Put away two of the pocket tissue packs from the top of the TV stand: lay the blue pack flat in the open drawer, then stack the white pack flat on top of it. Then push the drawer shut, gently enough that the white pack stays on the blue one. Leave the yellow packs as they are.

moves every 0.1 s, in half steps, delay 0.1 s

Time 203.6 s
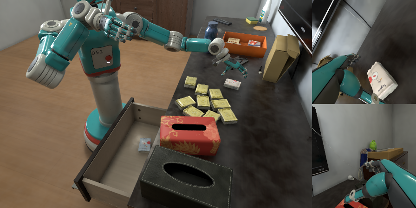C541 R485542374593535493506467406064t510492581i514569582m503570583r492570580l481569568e418570372 L589617436518598492414519548063t510519575i514418575m502418576r492418573l481422560e519589472

L501536498502500510500
L496530500
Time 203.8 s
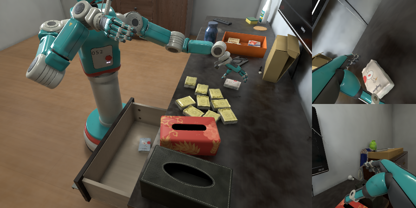C541 R485542374593535493506467406064t510492581i514569582m503570583r492570580l481569568e418570372 L590622436512599493413514548063t510519575i514418575m502418576r492418573l481422560e521588468

L497518503
hold
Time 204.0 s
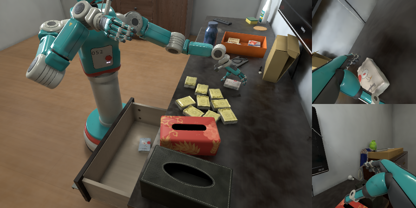C541 R485542374593535493506467406064t510492581i514569582m503570583r492570580l481569568e418570372 L590625436512599493413513548063t510519575i514418575m502418576r492418573l481422560e521588466

L496498500
Lt500498502i500506504m500506504r500505504l500505505
